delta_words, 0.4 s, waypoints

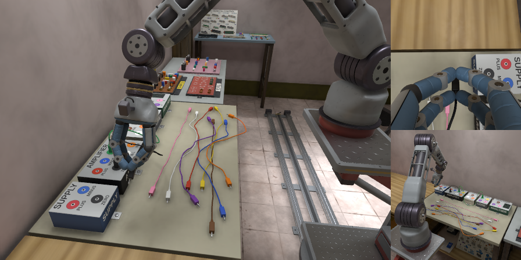R -140 353 469, -12 90 -42, -99 -7 13, 0, tips 18 -6 147, 18 7 147, -18 7 147, -18 -8 147. Base. Camera 514, 1 49 87, 100 -2 0

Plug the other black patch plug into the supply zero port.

R left 26 up 7 near 4 tipaway 17 ccw 5 tipright 1t500503498i500495498m500494498r500506498 B500500500
